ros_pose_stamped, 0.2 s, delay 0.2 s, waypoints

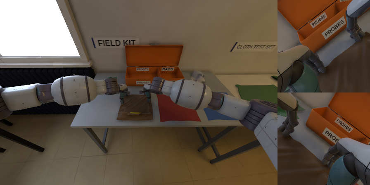R 742 -68 848, 1 1 -100, 99 16 2, 64, tips 21 16 153, 30 100 155, 5 100 155. L 734 119 848, 1 0 -100, -99 15 -1, 64, tips 22 -16 153, 30 -100 154, 6 -100 154. Base. Head 0 45. Camera 197 0 1446, 71 0 -71, 0 -100 0
right_pose: {position: {x: 0.7423, y: -0.0677, z: 0.8482}, orientation: {x: 0.647, y: 0.762, z: 0.008, w: 0.002}}
right_gripper: {position: 0.0641}
right_thumb: {thumb_x: 0.0207, thumb_y: 0.0157, thumb_z: 0.1531}
right_index: {index_x: 0.0301, index_y: 0.1002, index_z: 0.1547}
right_middle: {middle_x: 0.0054, middle_y: 0.1002, middle_z: 0.1549}
left_pose: {position: {x: 0.7339, y: 0.1194, z: 0.8482}, orientation: {x: -0.652, y: 0.758, z: -0.005, w: 0.003}}
left_gripper: {position: 0.0638}
left_thumb: {thumb_x: 0.0215, thumb_y: -0.0158, thumb_z: 0.1530}
left_index: {index_x: 0.0299, index_y: -0.0998, index_z: 0.1543}
left_middle: {middle_x: 0.0056, middle_y: -0.1002, middle_z: 0.1543}
base: {forward: 0.0000, left: 0.0000, turn_left: 0.000}
head: {pan: 0.001, tilt: 0.786}

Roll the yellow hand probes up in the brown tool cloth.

right_pose: {position: {x: 0.7423, y: -0.0677, z: 0.8422}, orientation: {x: 0.647, y: 0.762, z: 0.009, w: 0.000}}
right_gripper: {position: 0.0644}
right_thumb: {thumb_x: 0.0209, thumb_y: 0.0154, thumb_z: 0.1531}
right_index: {index_x: 0.0301, index_y: 0.1000, index_z: 0.1547}
right_middle: {middle_x: 0.0055, middle_y: 0.1003, middle_z: 0.1549}
left_pose: {position: {x: 0.7339, y: 0.1194, z: 0.8422}, orientation: {x: -0.652, y: 0.758, z: -0.005, w: 0.001}}
left_gripper: {position: 0.0635}
left_thumb: {thumb_x: 0.0218, thumb_y: -0.0157, thumb_z: 0.1530}
left_index: {index_x: 0.0298, index_y: -0.0992, index_z: 0.1543}
left_middle: {middle_x: 0.0057, middle_y: -0.0999, middle_z: 0.1543}
base: {forward: 0.0003, left: -0.0001, turn_left: 0.000}
